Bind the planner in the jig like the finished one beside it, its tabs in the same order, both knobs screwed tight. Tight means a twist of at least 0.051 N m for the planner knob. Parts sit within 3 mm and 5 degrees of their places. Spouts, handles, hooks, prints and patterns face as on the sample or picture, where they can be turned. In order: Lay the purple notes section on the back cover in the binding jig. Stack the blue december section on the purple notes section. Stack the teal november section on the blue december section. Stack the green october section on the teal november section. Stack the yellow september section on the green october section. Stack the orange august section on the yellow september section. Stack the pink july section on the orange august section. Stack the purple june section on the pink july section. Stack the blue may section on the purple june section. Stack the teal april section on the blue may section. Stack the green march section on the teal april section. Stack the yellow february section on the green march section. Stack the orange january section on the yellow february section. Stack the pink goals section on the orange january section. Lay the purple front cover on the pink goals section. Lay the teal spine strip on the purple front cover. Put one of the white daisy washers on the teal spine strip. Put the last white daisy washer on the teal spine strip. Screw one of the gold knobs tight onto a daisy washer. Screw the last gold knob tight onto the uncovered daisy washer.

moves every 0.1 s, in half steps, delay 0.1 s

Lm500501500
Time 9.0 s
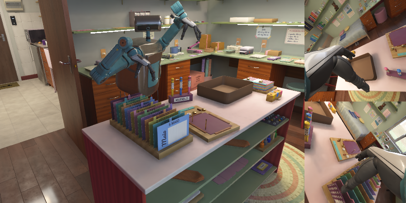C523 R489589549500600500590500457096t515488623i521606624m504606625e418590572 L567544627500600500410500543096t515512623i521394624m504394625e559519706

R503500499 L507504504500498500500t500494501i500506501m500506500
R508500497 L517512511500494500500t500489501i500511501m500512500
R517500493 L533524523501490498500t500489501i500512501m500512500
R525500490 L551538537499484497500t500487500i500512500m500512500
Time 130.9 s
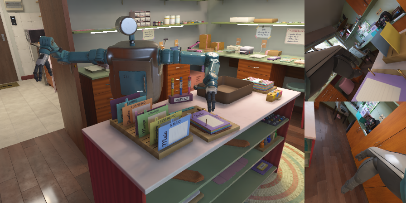C523 R336589566500600500483500401096t515488623i521606624m504606625e334575652 L572617495496584446505555584018t515470625i521437625m504437625e601577605

L446466430521468499500
L439464434521468502500
L430462440521470502500e440436384
L422462445519470503500
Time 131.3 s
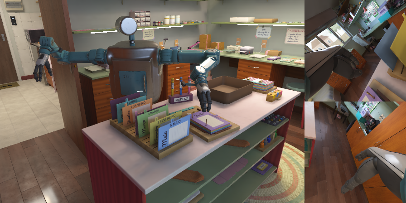C523 R336589565500600500483500401096t515488623i521606624m504606625e334575652 L558609479507592461482539590018t515470625i521437625m504437625e592565580

L420462450519470503500
L417470456518468505500
L417474456517468506500
L420480455516468508500e388470425
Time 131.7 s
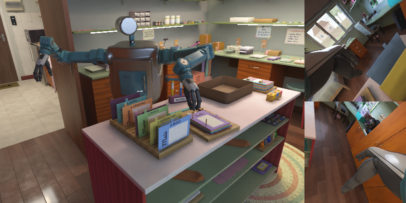C523 R336589565500600500483500401096t515488623i521606624m504606625e334575652 L543603471511596475462528588018t515470625i521437625m504437625e571555560

L425484458514468507500
L438496464512472506500
L450512470510476507500
L468534479506484505500
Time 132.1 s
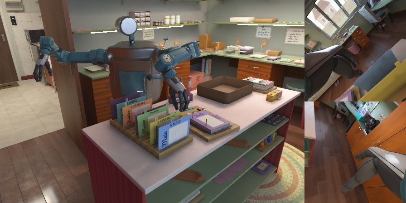C523 R336589565500600500483500401096t515488623i521606624m504606625e334576652 L528601463509599488442515580018t515470625i521437625m504437625e549554549

L484550487503492504500
L496556494
L501554498
L503542499
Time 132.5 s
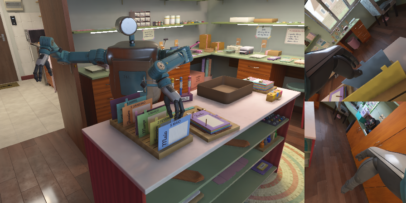C523 R336589565500600500483500401096t515488623i521606624m504606625e334576652 L525612461508599491437512577018t515470625i521437625m504437625e545560546

L501528498e496506498
L501512498
hold
hold
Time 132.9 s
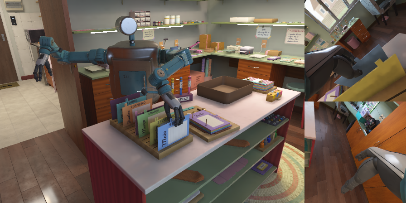C523 R336589566500600500483500401096t515488623i521606624m504606625e334575652 L525617461508599490437512577018t515470625i521437625m504437625e545561546

hold
Lt500493500i500504501m500505500
hold
Li500505500m500506500
Lt500493499i500507499m500506499
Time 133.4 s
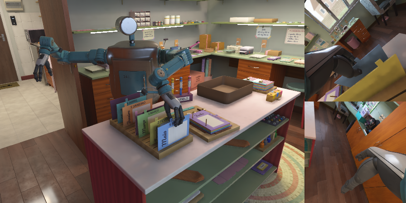C523 R336589566500600500483500401096t515488623i521606624m504606625e334575652 L525617461508599490437512577009t515464625i521439626m504441626e545561546

Lt500494500i500507500m500506500
Lt500494500i500506500m500505500
L500492500t500499500i500506500m499500500
L500480500t500494497i500503498m500501498
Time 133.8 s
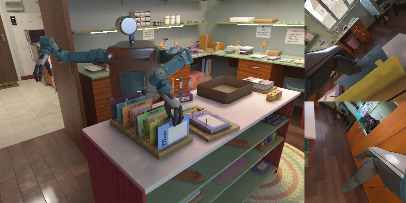C523 R336589566500600500483500401096t515488623i521606624m504606625e334575652 L525617461508599490437512577000t515461626i521445626m504446626e545561546

L500454500t501489496i499505497m500502498
L500424500t501485494i499506496m500504498
L500402500
L499394502t501488496i500508497
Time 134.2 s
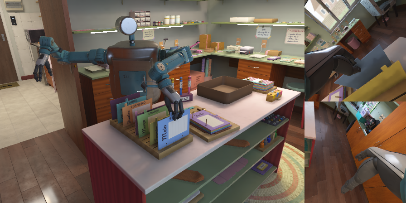C523 R336589565500600500483500401096t515488623i521606624m504606625e334575652 L525601460508599490437512577000t515458624i521445625m504445625e544555547

L500392500e480454508
L498394499e468454506
L501404498499502497500e471462508
L504422497496506496500e485470508
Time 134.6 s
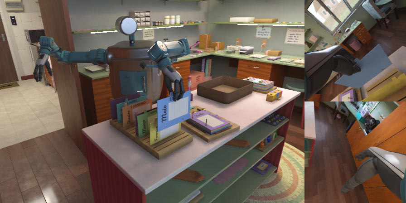C523 R336589566500600500483500401096t515488623i521606624m504606625e334576652 L525581460508599490437512577000t515459624i522446625m504445625e539546549

L509438496490512493500
L513454491485518490500
L516466490481522488500
L517472488478524486500
